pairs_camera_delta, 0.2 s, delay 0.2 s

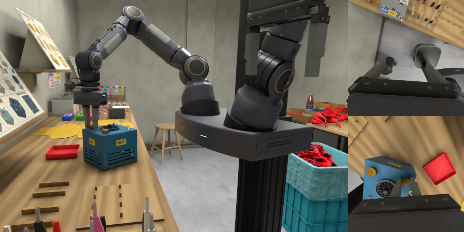R -296 31 933, -1 99 17, -93 -7 35, 23. L 172 -78 428, -2 98 17, -47 -16 87, 110. Base. Camera 337, 2 -98 -17

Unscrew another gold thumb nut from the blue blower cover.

R: position x=+0 y=+1 z=+1 rotation rx=+0.4 ry=-49.3 rz=-8.7 grip=-13 | L: position x=+0 y=+0 z=+0 rotation rx=-0.1 ry=+0.0 rz=+0.0 | base forward=+0 left=+0 turn_left=+0.0
